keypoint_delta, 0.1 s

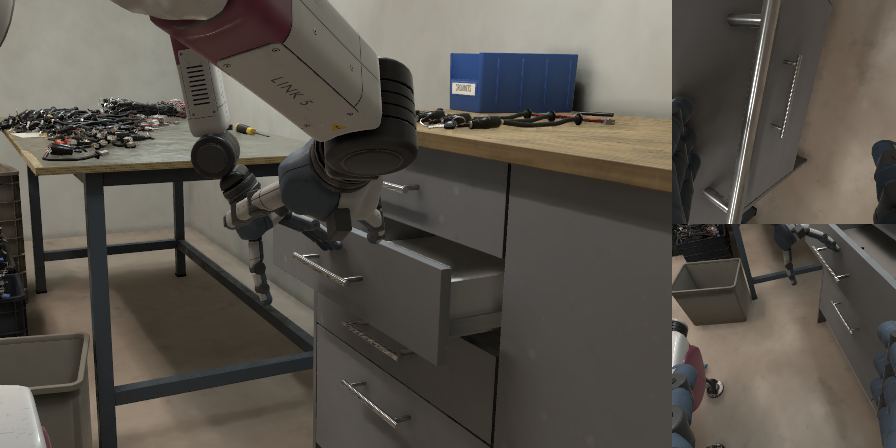R -29 156 761, -23 50 84, 96 1 26, 126, tips 0 -75 145, 23 74 147, 0 74 147, -23 74 147. L -60 335 1205, 56 83 6, -69 51 -51, 126, tips 0 76 145, 23 -72 147, 0 -72 147, -23 -72 148. Camera 376, 0 21 98, 100 -1 0

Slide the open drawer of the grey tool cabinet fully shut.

R500501500501499500501499500 L537503519506499503501492503t500500500i500495498m500496498r500496498
